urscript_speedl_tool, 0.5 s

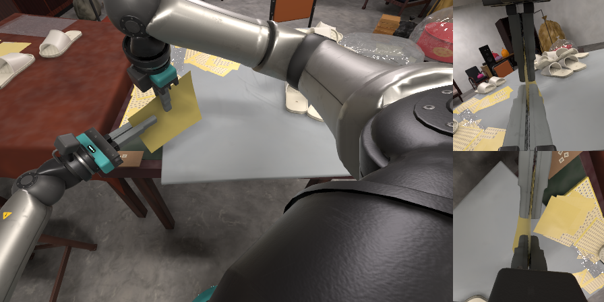R -138 315 380, -10 94 32, -71 -29 64, 2. L -171 328 347, 66 0 75, 72 28 -63, 2. Camera 532, 0 79 62, 100 0 0

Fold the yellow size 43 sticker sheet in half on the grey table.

speedl(in_tool([0.000, 0.000, 0.000, 0.00, 0.00, 0.00]), a=5) # right
rq_move(254) # right
speedl(in_tool([0.000, 0.000, 0.000, 0.00, 0.00, 0.00]), a=5) # left
rq_move(255) # left
